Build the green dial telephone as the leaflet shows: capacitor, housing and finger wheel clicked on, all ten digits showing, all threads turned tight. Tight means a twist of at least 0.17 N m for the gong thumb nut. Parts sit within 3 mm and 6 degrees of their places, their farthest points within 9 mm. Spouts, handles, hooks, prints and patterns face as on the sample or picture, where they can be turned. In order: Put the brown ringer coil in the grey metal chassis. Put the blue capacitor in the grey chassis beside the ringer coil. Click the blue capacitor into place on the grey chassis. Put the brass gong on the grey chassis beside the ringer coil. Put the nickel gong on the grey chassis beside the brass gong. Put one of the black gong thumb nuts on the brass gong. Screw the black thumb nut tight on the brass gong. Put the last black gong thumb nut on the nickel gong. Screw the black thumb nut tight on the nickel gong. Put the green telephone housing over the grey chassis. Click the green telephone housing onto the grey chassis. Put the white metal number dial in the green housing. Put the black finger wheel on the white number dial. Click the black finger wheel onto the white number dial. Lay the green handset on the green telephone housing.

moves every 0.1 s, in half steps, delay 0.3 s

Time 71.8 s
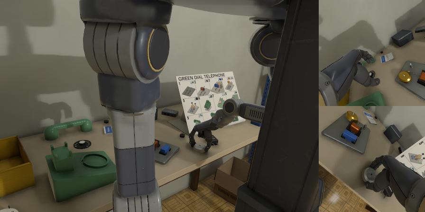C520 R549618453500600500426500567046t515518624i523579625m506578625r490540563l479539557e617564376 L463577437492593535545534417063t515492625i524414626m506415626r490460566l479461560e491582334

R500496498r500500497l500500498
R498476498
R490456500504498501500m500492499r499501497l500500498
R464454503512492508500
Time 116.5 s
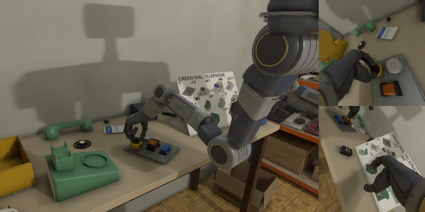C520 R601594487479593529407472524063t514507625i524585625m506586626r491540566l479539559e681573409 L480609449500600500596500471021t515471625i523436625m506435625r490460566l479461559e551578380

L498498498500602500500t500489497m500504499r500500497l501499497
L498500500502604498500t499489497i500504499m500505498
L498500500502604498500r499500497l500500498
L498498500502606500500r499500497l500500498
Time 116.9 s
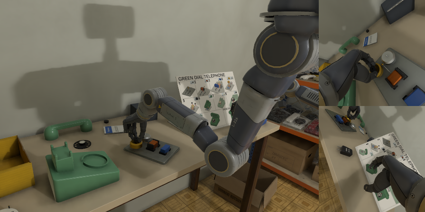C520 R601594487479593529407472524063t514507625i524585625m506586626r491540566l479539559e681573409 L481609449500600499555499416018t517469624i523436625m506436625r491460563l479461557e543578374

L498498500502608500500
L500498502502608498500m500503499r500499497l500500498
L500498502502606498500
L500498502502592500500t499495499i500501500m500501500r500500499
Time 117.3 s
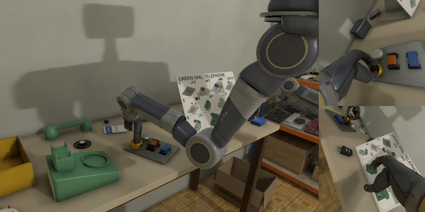C520 R601594487479593529407472524063t514507625i524585625m506586626r491540566l479539559e681573409 L481609449500600499488499401018t517470624i524437624m506437624r490460560l479460554e532573377

L502496502500570500500t500501500i500499500m500499500r500501501l500500501
L502496502500530500500t500502500i500499500m500498500
L502498502500484500500t499502500i500498500m500497500
L502498500500442500500m500498500
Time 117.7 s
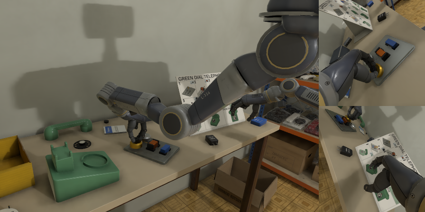C520 R601594487480593529407472524063t514507625i524585625m506586626r491540566l479539559e681573409 L480609449500600500419499442019t518470624i524437625m507436624r490459558l479460552e512555389

L504498497500412500500i500499500
L504498497500398500500
L502498498502394500500
L502498500500396500500t499501500r500500501l501500501
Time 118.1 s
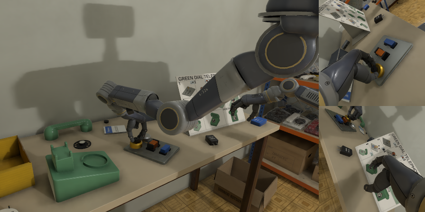C520 R601594487480593529407472524063t514507625i524585625m506586626r491540566l479539559e681573409 L480609450500600499427499431024t518473625i524435625m507434624r490460559l478460553e516560386

L502498500500396500500
L502498500500396502500i500499500m500499500r500500502l500500502
L502498500500398502500t499501500i500498501m500499501r500500502l500500503
L500498502500400502500t499501500m500498501l500500503e549510513
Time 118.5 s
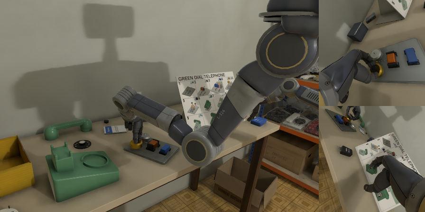C520 R601594487479593529407472524063t514507625i524585625m506586626r491540566l479539559e681573409 L480609449501600499508499400024t517473624i524435625m507434624r490460559l479460554e538576375

L500498502500400500500t498501500r500500502e545502536
L502498502500410500500t499495500i500505500m500504500r500500505l501501503
L502498502498428502500
L500498500498462502500m500505500
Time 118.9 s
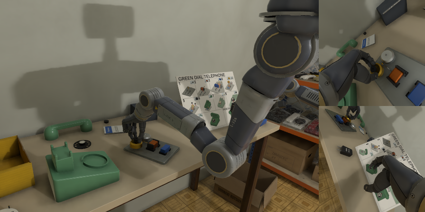C520 R601594487480593529407472524063t514507625i524585625m506586626r491540566l479539559e681573409 L480609449501600500576500435027t516474624i524433626m507433625r490460561l478460557e550579376

L502500500500510500500t500496499m500501499r500499500
L502500500500550498500t501491498i499504499m499502499r500499498l500499498
L502500498500580498500t501489497i499505498m499503498r500500497l500500497e485504472
L500498500500596500500t500492498i499504499r500500497l501500497e463500466
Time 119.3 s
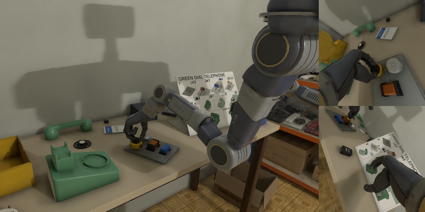C520 R601594487479593529407472524063t514507625i524585625m506586626r491540566l479539559e681573409 L480609449500600500596500470020t515471625i524437626m507436625r490460566l479461560e551579379

L500500498500600500500t499491498i499505499m500505499r500500497l501500497e449494477
L500500498502602500500t499489497i499505499m500506499r500500497
L500498500502604500500t499488496r500500497l500500498
L498498500500606498500t498489497m500504499r500500497l500500498
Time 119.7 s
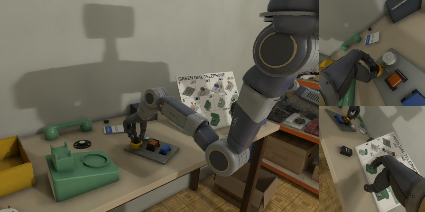C520 R601594487479593529407472524063t514507625i524585625m506586626r491540566l479539559e681573409 L481609449500600499568499427017t516469624i524438625m506436624r490460563l479461557e547579374

L498500500500606498500t498491497i500503499m500503499l500500498
L498498500502606498500t497492498i500502499m501502499r500499497l500499498
L500498500502606498500l500499498
L500498500502600500500
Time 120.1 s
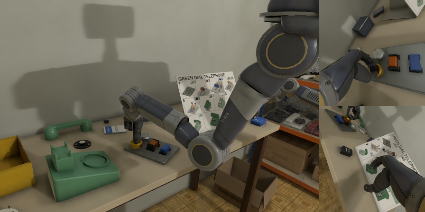C520 R601594487479593529407472524063t514507625i524585625m506586626r491540566l479539559e681573409 L481609449500600498486498401016t517470624i523439625m506438625r491460559l479461554e528572378

L500498500502580500500t497490497i499503499r499499499l500499499
L500496502500554498500t497488497i499504499m499504499
L502496502500528500500m499505498r499499499l500499499
L502498502500508500500t497488496i499505498r500498499
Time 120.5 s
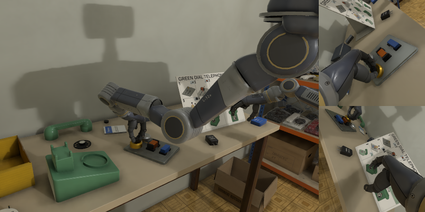C520 R601594487479593529407472524063t514507625i524585625m506586626r491540566l479539559e681573409 L480609449500600500421500438017t517470624i524439625m507437625r491459557l479460552e513556388

L502498500t497491497i500504499m500505498
hold
Lt498494498i500502499m500503499
Lt500498500i499501500m500501500r500501500
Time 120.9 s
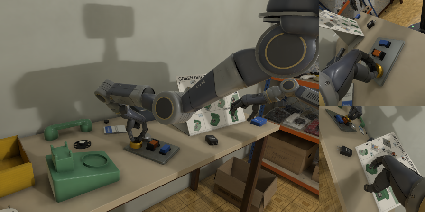C520 R601594487480593529407472524063t514507625i524585625m506586626r491540566l479539559e681573409 L480609449500600500412500453016t516469624i523439625m506437625r490458556l478459551e511552391

L502500500500494500500t500501500i499499500m500499500
L502500500500474500500t500502500i500497500m500497500
L502500498500448500500t500503500i500496500m500496500
L502500498500422502500
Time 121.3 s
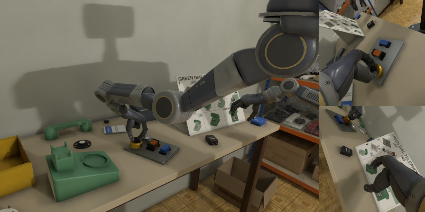C520 R601594487479593529407472524063t514507625i524585625m506586626r491540566l479539559e681573409 L480609449500600500412500453018t516470624i524438625m506436625r490458556l478459551e511552390

L502500498500404502500m500499500
L502498498500396500500t500501500i500498500r500501502l500501502
L502498498500394500500t499501500i500498500r500501506l500502505
L502498500500394500500m500499500r500501506l500501504
